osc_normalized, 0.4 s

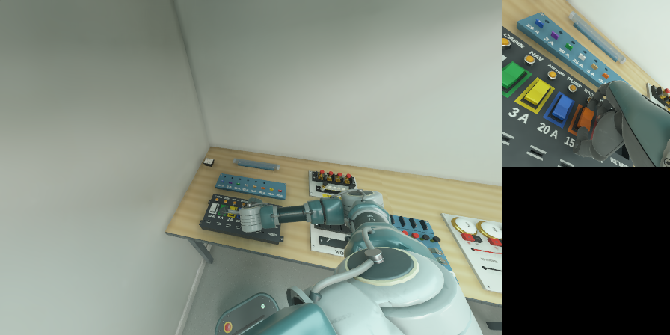R 430 -175 42, 1 2 -100, 81 -59 0, 18, tips 17 24 107, 17 68 108, 7 45 63, -10 43 56, -22 42 51. Base. Camera 123 -36 751, 60 -27 -75, -41 -91 0

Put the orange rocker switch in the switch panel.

[0.002, -0.001, -0.004, 0.000, 0.000, 0.000, 0.53, -0.001, -0.088, 0.022, -0.012, 0.094, 0.030, 0.000, 0.000, 0.000, 0.000, 0.000, 0.000, 0.000, 0.000, 0.000, 0.000, 0.000, 0.000]
